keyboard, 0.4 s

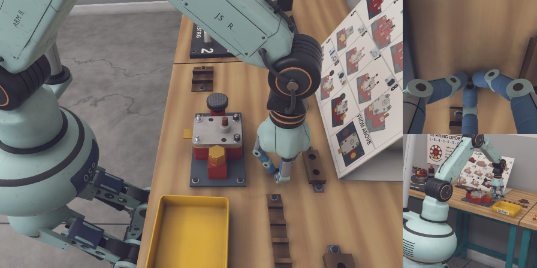R 122 522 390, 0 100 0, 87 0 -49, 8, tips 0 -11 146, 11 6 146, -10 6 146. Base. Camera 1359, -5 72 69, 100 7 0

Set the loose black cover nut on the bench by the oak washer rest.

> x1 thumb 0 -10 4 index 12 6 6 middle -12 8 6
